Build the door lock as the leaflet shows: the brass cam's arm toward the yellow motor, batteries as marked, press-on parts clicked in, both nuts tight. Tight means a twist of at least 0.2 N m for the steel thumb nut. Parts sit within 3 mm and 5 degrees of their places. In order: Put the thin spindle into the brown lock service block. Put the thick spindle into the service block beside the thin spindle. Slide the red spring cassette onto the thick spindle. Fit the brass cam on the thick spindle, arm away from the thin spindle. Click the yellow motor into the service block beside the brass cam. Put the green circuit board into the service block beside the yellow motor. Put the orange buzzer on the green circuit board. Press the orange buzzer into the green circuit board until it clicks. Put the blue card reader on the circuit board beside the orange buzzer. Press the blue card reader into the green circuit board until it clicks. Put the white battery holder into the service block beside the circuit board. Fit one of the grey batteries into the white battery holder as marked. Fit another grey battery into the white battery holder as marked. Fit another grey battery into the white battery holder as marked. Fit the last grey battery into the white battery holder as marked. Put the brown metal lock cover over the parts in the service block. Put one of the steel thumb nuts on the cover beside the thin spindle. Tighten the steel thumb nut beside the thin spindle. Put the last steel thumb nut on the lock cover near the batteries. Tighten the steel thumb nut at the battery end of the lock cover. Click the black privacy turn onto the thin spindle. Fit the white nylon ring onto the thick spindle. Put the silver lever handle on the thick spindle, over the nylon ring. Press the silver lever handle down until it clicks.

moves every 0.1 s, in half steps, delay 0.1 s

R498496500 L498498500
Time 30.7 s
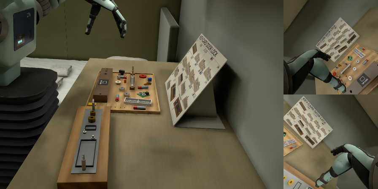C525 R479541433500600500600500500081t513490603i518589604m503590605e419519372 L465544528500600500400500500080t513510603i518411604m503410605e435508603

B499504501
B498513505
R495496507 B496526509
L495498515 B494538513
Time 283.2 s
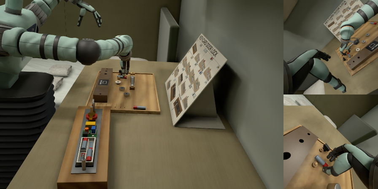C525 R486620563500600500522500598025t512520604i520558605m506558606e457568472 L440562575500600500401500488080t513510603i518411604m503410605e398516645

R499516498
R499506498
R497500499
hold
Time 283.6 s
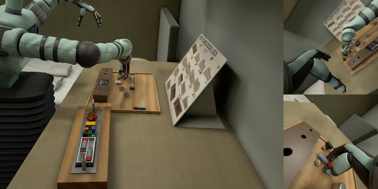C525 R487623563500600500522500598025t512520604i520558605m506558605e457569472 L440562575500600500401500488080t513510603i518411604m503410605e398516645

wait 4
Rt500506500i500494500m500494500
hold
Ri500494500m500494500
Rt500505500i500494500m500494500
Rt500505500i500494500m500494500
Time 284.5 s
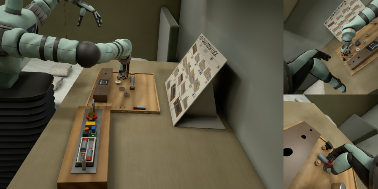C525 R487623563500600500522500598014t512525605i520552606m506552606e457569472 L440562575500600500401500488080t513510603i518411604m503410605e398516645

Rt500503500i500494500m500494500
Rt500504499i499498499m499498499
Rt501510497i499496498m499497498
Rt502515494i498495497m499495496
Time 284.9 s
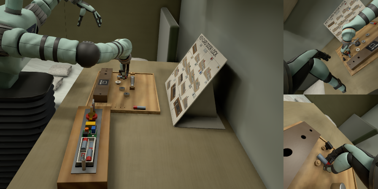C525 R487623563500600500522500598011t512525605i520549606m505549606e457569472 L440562575500600500401500488080t513510603i518411604m503410605e398516645

Rt502515495i499494498m500494497
Rt502515495i498492497m500493496
Rm500492497
hold
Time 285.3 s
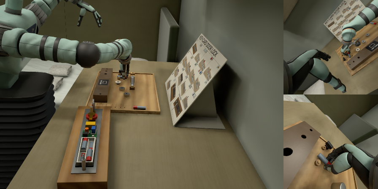C525 R487623563500600500522500598009t513527604i520549605m506549605e457569472 L440562575500600500401500488080t513510603i518411604m503410605e398516645

Rm499493497
hold
hold
hold
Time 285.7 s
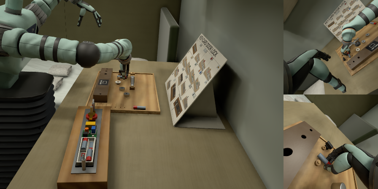C525 R487623563500600500522500598009t513527604i520549605m505549605e457569472 L440562575500600500401500488080t513510603i518411604m503410605e398516645

hold
hold
Rt502514496
hold
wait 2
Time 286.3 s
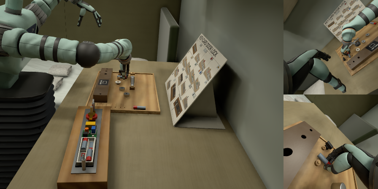C525 R487623563500600500522500598009t513527605i520549605m505549605e457569472 L440562575500600500401500488080t513510603i518411604m503410605e398516645

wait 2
R497482499
R497468499
R497466499
R497470499
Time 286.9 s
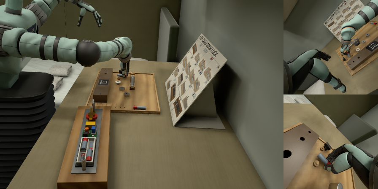C525 R487619563500600500522500598009t513527605i520549605m505549605e457567472 L440562575500600500401500488080t513510603i518411604m503410605e398516645

R497480499
hold
hold
hold
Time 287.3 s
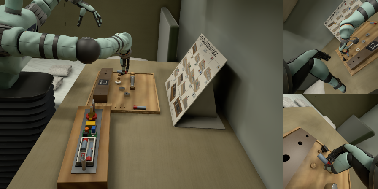C525 R487616563500600500522500598009t513527605i520549605m505549605e457565472 L440562575500600500401500488080t513510603i518411604m503410605e398516645

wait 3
R496492476500496500500
R494486449500492500500
R491478421500486500500
R487474397500480500500
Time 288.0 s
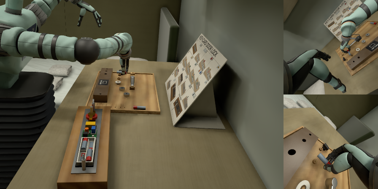C525 R486615556501600500518500598009t513527605i520549605m505549605e456564462 L440562575500600500401500488080t513510603i518411604m503410605e398516645

R486472382500472500500
R485472379501466502500
R485474377503460501500
R486476376503456501500
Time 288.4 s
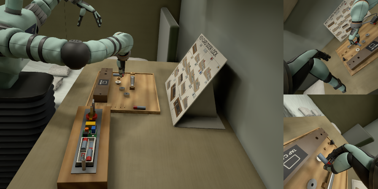C525 R483609530501600501496499600009t513527605i520549605m505549605e449562441 L440562575500600500401500488080t513510603i518411604m503410605e398516645

R486476376502456499500
R486474376504454499500
R487474378504454499500
R486476376502454499500
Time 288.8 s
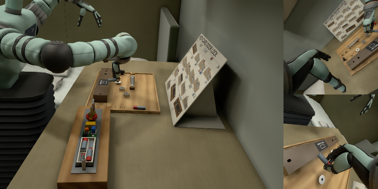C525 R481604503502600505462496593009t513527605i520549605m505549605e440558427 L440562575500600500401500488080t513510603i518411604m503410605e398516645

R485476377502454499500
R485474379502454499500
R487474378502454499500
R486476376501454497500
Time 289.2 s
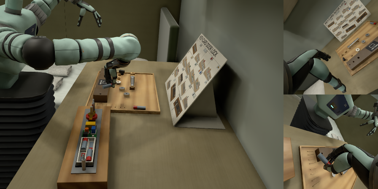C525 R478600476501600508433495574009t513527605i520549605m505549605e432552420 L440562575500600500401500488080t513510603i518411604m503410605e398516645

R485476377503454495500
R485474379503454497500
R485474379501454497500
R487474378501454496500
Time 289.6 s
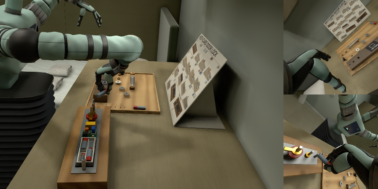C525 R475595449501599512412495547009t513527605i520549605m505549605e427546416 L440562575500600500401500488080t513510603i518411604m503410605e398516645

R488476380502456493500
R485478379502456493500e497452511
R485492379501458496500
R486508380499462496500
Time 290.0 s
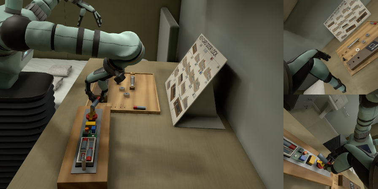C525 R473591422501599516401499516009t513527605i520549605m505549605e424537417 L440562575500600500401500488080t513510603i518411604m503410605e398515645

R488530386499468496500
R488546394497474499500
R490550413497480499500
R492544431497484499500
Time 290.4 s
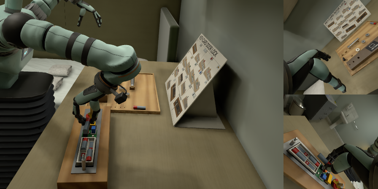C525 R470599398499599517400500494009t513527605i520549605m505549605e427542418 L440562575500600500401500488080t513510603i518411604m503410605e398516645

R493530452497490499500
R495518472497494499500
R496506489
R497498497
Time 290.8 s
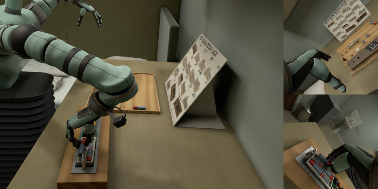C525 R469606388499599516401501487009t513527605i520549605m505549605e429547418 L440562575500600500401500488080t513510603i518411604m503410605e398516645

hold
hold
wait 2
R497496505
R496494508
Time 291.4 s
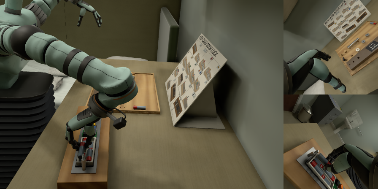C525 R469606388499599516401501487009t513527605i520549605m505549605e429547418 L440562575500600500401500488080t513510603i518411604m503410605e398515645

hold
hold
hold
hold
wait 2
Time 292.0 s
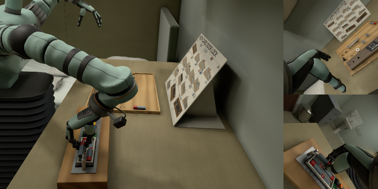C525 R469606389499599516401501487009t513527605i520549605m505549605e429546418 L440562575500600500401500488080t513510603i518411604m503410605e398515645

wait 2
R496506501500498500500
R496514501
R497512503
R499506503
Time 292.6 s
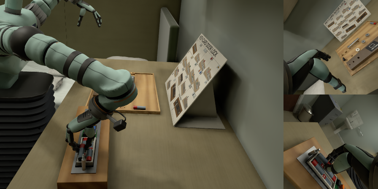C525 R469609389498599516401501486009t513527605i520549605m505549605e429548418 L440562575500600500401500488080t513510603i518411604m503410605e398515645

hold
R497496503
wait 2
Rt502511497i499494498m500495498
Rt501504499i500498499m500498499
Rt500499500i500501500m500501500
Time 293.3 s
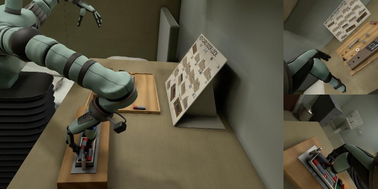C525 R469609389498599516401501486010t513527605i520549605m506549605e429548418 L440562575500600500401500488080t513510603i518411604m503410605e398515645

Rt500499500i500501500m500501500
Rt500498500i500501500m500502500
Rt500497500i500502500m500502500
Rt500494500i500505500m500506500
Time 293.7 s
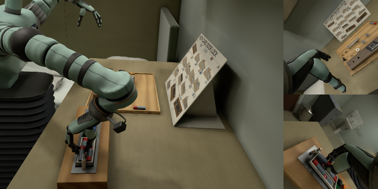C525 R469609389498599516401501486013t513526604i520552606m506552606e429548418 L440562575500600500401500488080t513510603i518411604m503410605e398515645

Rt500494500
Rt500493500
Rm500501500
R499496503498500501500t500495501
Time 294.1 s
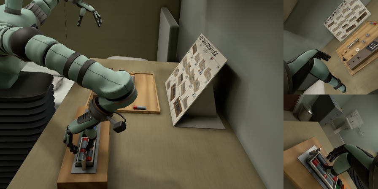C525 R469609389499599516401501486022t512521604i520556606m506557606e429548418 L440562575500600500401500488080t513510603i518411604m503410605e398515645

R497486503491500499500
R497474503482500497500t500502500
R495472504480500496500
R496478506480500498500t500503500
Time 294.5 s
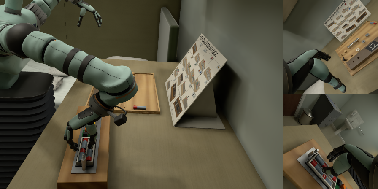C525 R469606388500600505401501486024t513520604i520556606m506557606e426544416 L440562575500600500401500488080t513510603i518411604m503410605e398515645

R497488505487500500500t500502500
hold
R496496501
R496496501
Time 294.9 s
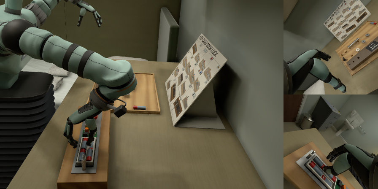C525 R469605389500600500401500486022t513522605i520556606m506557606e425543416 L441562575500600500401500488080t513510603i518411604m503410605e398516645

hold
hold
hold
hold
R513496489500498500500
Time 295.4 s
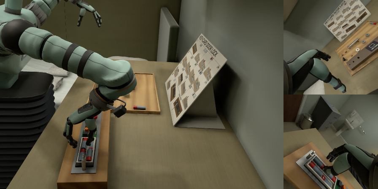C525 R469605389500600500401500486022t513522605i520556606m506557606e425543416 L440562575500600500401500488080t513510603i518411604m503410605e398515645

R526498477500496500500
R522508482
R510518492499498498500
R501516497
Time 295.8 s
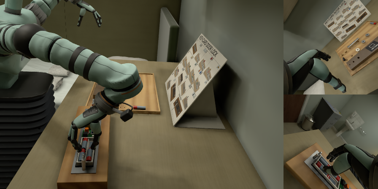C525 R474606385500600500401500485022t513522605i520556606m506557606e432548420 L441562575500600500401500488080t513510603i518411604m503410605e398516645

R498508501
R497504503
R497502503
R499504503
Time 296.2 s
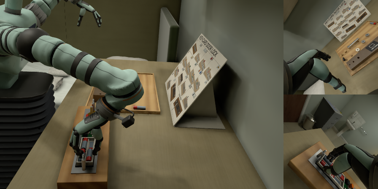C525 R474609385500600500401500484022t513522605i520556606m506556605e432549420 L440562575500600500401500488080t513510603i518411604m503410605e398515645

R499508503
R499510503
hold
R501512502i500501500
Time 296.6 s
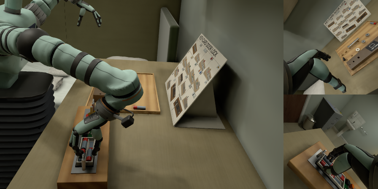C525 R474609385500600499401500484021t513522605i520555605m506555605e433550421 L440562575500600500401500488080t513510603i518411604m503410605e398516645

R501510502
R501504502m499502501
R501496502
R498478501
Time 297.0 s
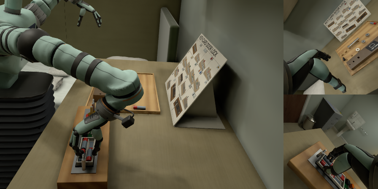C525 R474609385500600500401500484022t513522605i520556605m505556605e433549421 L440562575500600500401500488080t513510603i518411604m503410605e398516645

R496462501
R494468502
R495484504m501500500
hold
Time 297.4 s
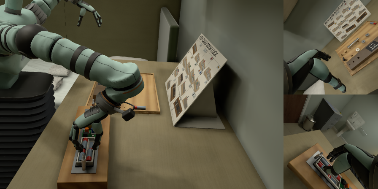C525 R474604385501600500401501484022t513522605i520556605m505557606e432546420 L440562575500600500401500488080t513510603i518411604m503410605e398515645

hold
hold
hold
hold
hold
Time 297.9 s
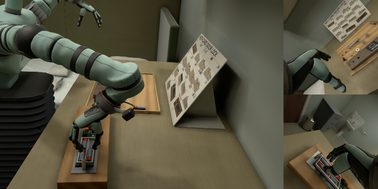C525 R474604385501600500401500484022t513522605i520556605m506557606e432546420 L440562575500600500401500488080t513510603i518411604m503410605e398515645

hold
hold
hold
R506488523500506500500t500498500i500502500m500501500
R514478550500516500500
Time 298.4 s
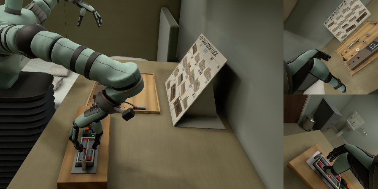C525 R475604386501600500401500486022t513522605i520557605m506557606e432546421 L440562574500600500401500488080t513510603i518411604m503410605e398515645

R526474580500530500500i500501500
R534478604497544499500
R539496618496558499500
R541512623495570497500
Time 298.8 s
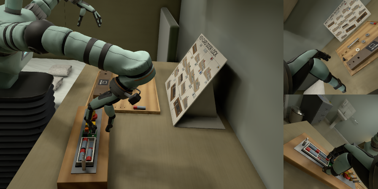C525 R483600407501600497402501518025t513520605i520558605m506558606e438545427 L440562575500600500401500488080t513510603i518411604m503410605e398515645

R541520623495574497500
R541520625496576495500
R541522625496576493500
R541520625496576493500
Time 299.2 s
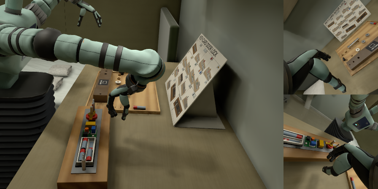C525 R493606434501600491426506567025t513520605i520558605m506558606e440552428 L440562575500600500401500488080t513510603i518411604m503410605e398515645

R541520623495578491500
R543520625496576489500
R543522623499572490500e508548510
R540522615499566490500e514548518
